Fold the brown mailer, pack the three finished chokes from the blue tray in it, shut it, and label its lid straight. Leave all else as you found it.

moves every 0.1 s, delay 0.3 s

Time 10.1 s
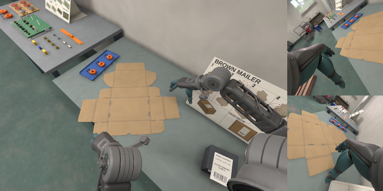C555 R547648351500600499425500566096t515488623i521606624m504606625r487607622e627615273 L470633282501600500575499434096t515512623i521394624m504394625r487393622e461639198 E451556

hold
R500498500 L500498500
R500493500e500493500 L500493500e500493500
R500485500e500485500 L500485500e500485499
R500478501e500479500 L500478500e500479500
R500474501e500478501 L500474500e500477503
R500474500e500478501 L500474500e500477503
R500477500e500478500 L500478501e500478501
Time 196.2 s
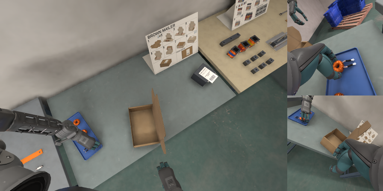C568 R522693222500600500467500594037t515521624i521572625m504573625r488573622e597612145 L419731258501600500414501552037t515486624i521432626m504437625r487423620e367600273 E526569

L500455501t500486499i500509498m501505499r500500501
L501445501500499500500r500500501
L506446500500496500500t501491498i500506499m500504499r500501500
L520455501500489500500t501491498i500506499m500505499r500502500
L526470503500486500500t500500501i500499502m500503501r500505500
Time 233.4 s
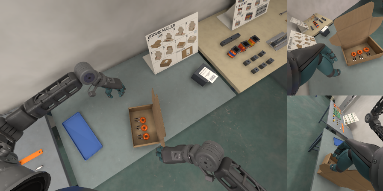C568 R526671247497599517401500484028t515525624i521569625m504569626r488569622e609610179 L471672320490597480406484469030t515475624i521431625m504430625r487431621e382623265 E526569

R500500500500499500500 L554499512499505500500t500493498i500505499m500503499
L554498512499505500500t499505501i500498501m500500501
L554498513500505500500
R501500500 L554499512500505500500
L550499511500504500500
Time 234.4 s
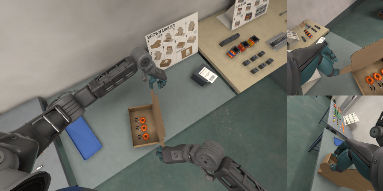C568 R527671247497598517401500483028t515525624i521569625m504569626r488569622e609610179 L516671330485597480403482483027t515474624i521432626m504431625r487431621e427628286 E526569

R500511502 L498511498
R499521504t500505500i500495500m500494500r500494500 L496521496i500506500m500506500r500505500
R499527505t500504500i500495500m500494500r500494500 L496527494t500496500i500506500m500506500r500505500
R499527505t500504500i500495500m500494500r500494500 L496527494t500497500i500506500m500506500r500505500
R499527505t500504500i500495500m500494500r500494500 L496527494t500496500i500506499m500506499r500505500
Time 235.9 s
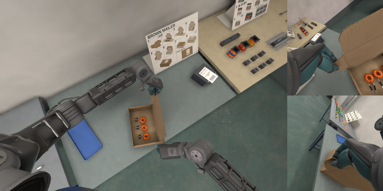C568 R526688250497598517401500483000t515538624i521552625m504552625r487552622e604617181 L513688327486597480403482484000t515462624i521448626m504448625r487451622e425631281 E526569

R496500500500507500500 L498499500500492500500i498513495r501503499
R493500500500513500500i499491496r500498499 L495500499500487499500
R490500500500519499500 L492500498500481499500m500504498r501504498
R487500500501523499500 L491500497500477499500
R486500501501524499500 L491500496500476499500e488510477
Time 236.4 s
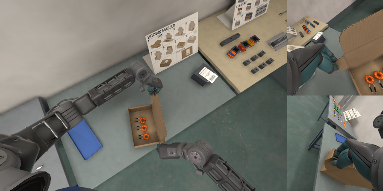C568 R524688250500599517400500497000t516539624i521552624m504552625r487551621e603617180 L512688326489597479406483471000t515462624i522449626m505449624r487450622e423632279 E526569

R487500502501524499500 L492500495500476498500
R487500503501524499500 L492500495500476498500
R487500503501525499500 L492501494499476499500
R488501504501525499500 L493501494499476499500
R489501506501524499500 L494501493499476499500
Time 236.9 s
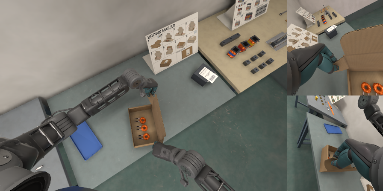C568 R518689251509598516408502539000t515539624i520552624m504552626r487552622e597623171 L508688324501597477426485434000t515462624i521450625m505449625r487450622e417637268 E526569

R489501507501524499500 L494501493499476498500
R490501507501524499500e458520481 L494501492499476498500
R491501507502524498500e455519482 L495501491499476499500
R491502508502524498500 L496501491499476499500i499511496m500503499
R492502509502524499500t501520492i500492497m500492496r501496498 L497501492499476499500e507504479
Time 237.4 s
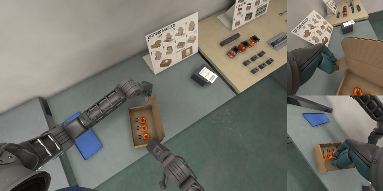C568 R512689254517598512433502574000t515539624i520552624m504552626r487552622e580633162 L505689321514597478461485409000t515463624i521450625m505449624r487450622e416642254 E526569

R493502510501524499500 L498501491499475499500e501501489
R494502510501524499500 L499501491499476498500e499500495
R493504509502522496500 L497503491499479495500e499501489
R489507505503517491500 L492505492499484491500
R485510502503511486500 L488508493500489487500
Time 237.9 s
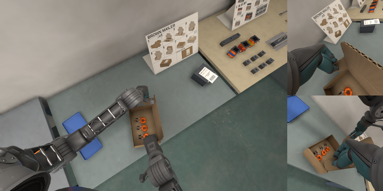C568 R509689259522597507467501594000t515539624i521552624m503552626r487552622e557640157 L504689317523596485498485401000t515463624i522451625m505449625r487450622e418644245 E526569

R484513499503505484500 L485510495501495484500
R485514497503501483500 L485511497502499483500
R486515496503500483500 L485511497503500483500
R487516497503500483500 L486512497503500483500
R488517497502500483500 L487513497503500483500
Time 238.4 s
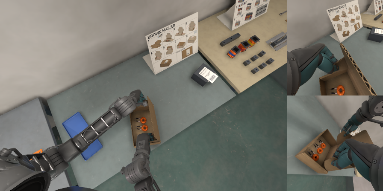C568 R502694260547588508484500599000t515539624i521552624m503552626r487552622e539642159 L497693315549586491510484402000t515463624i522451625m505449625r487450622e409642235 E526569

R490517498502499484500 L488513498502500484500
R492516498502499486500 L490512498502500486500t503477491m500502499r502505498
R495512498502500489500 L493509499502500490500
R499507499 L497504499501500495500
Rt502520492i499493498
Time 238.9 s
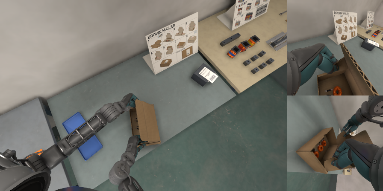C568 R497700259568573512483500599000t515539624i521552624m503552626r487552622e530642165 L492698314570572494507486401000t515463624i522451625m505449625r487450622e398638230 E526569

hold
hold
hold
hold
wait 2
Rt501511496i500496498m501495498r500498499
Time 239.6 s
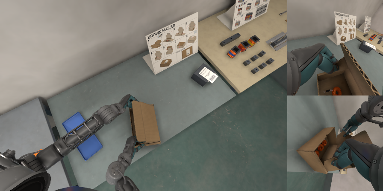C568 R496701259571570512483499599000t515539624i521552625m503552626r487552622e529642166 L491699314572569495506487401000t515463624i523451625m505449625r488450622e396637230 E526569

Rt500501500i500499500m500499500r500499500
Rt500498500i500502500m500502500r500502500
Rt500497500i500504500m500504500r500504500
Rt501492500i500512501m500511500r500509500 L501500500
Rt501477499i500520500m500521500r500519500
Rt501469500i500524501m500531500r500529500 Lm500501500
Rt500465500i500535500m501533500r500535500
Rt500473499i500530500m501525501r501526501
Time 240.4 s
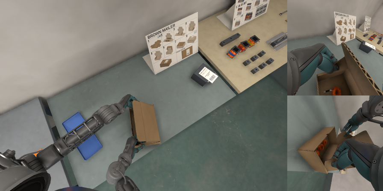C568 R497701259571569512484500599012t515532624i521559626m503559626r487559622e529643166 L492699314573569495506487401000t516463624i523451625m505449625r488451622e396637230 E526569

Rm501519499r501518499
Ri500508499r500511499
Ri500504499
hold
hold
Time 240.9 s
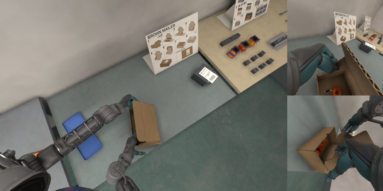C568 R497701259571569512483500599096t515490624i521602625m504602626r488601622e529643166 L492699314573569495506487401000t516463624i523451625m505449625r488451622e396637231 E526569

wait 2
R499500500
R499499500
R494494499
R484485497
R476477493
R473472488e487497496
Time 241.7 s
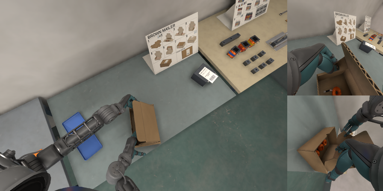C568 R496701259571569512484500599096t515490623i521604625m504604625r487605622e528642166 L492699314572569495506487401000t516463624i523451625m505449625r488451622e396637231 E526569

R479477476e501499495 L501500499
R493488460e515499483
R510497453499500503500e526497470
R522498458498500509500e535494464
R528496472497500515500e537490464 Lt503476490r500504497
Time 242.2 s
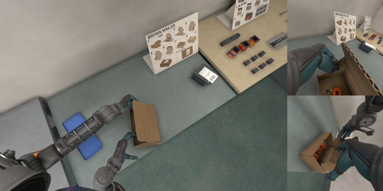C568 R486690251571570512483499599096t515490623i521604625m504604625r487605622e527641162 L492699314572569495506487401000t516463624i523451625m505449625r488451622e396637230 E526569

R531496486497501518500e536488469
R530495495497501519500
R530495500497500519500
R530495500497500519500
R530496499497500519500
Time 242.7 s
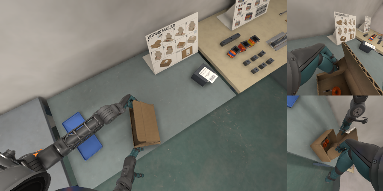C568 R499689235550586508484500599096t515490623i521604625m504604625r487605622e546637145 L492699314573569495506487401000t516463624i523451625m505449625r488451621e396637230 E526569

R530496499497500520500
R530496500497501520500
R529497503497501520500
R526499508497500520500
R521500518497500519500 L499503500500500498500t502477491i497511495r501503499
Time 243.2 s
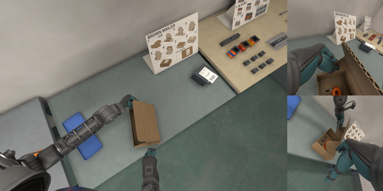C568 R513687235517599503484500599096t515490623i521604625m504604625r487605622e569629140 L492699314573569495506487401000t516463624i523451625m505449625r487451621e396637230 E526569

R512503533497501517500 L497506499500500494500
R503507545498502515500 L494509499501500491500
R497510553498502513500 L493512499502500489500
R494511554498502511500e495522547 L494512499502500489500
R491511555499501510500 L495512500501500489500
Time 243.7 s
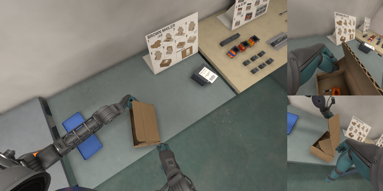C568 R521688245487599498485500599096t515490623i521604625m504604625r487605622e583627150 L491700313576565495505487401000t515463624i521450625m504449625r488450621e394636232 E526569

R489512552499501509500 L496511500501500490500
R486513548500501506500 L497510499501500491500
R483516543500501503500 L497507500500500494500
R481518539 L499504500500500497500
R484514531
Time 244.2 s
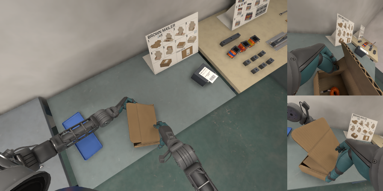C568 R516693273469595496487500599096t515490623i521604625m504604625r487605622e578637174 L488705313587550497503489401000t515463624i520450625m504449625r488450621e390634238 E526569

R491507515
R498502503
hold
R500500500
Lt501487496i500506498r500502499
